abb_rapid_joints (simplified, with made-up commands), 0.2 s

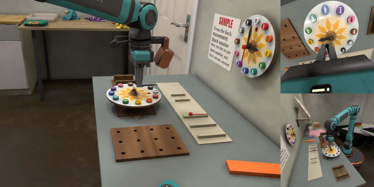R joints -25 -5 111 0 73 33, 544 227 100, 2 0 -100, 13 99 0, 12. Base. Camera 288 -531 414, 30 86 -41, 95 -31 5
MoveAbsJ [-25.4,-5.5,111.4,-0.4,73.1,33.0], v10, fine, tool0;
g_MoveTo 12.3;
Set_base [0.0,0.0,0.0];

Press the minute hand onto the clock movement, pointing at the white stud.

MoveAbsJ [-27.6,-5.6,111.8,-0.1,72.9,35.1], v100, fine, tool0;
g_MoveTo 0.3;
Set_base [-0.1,0.0,0.0];
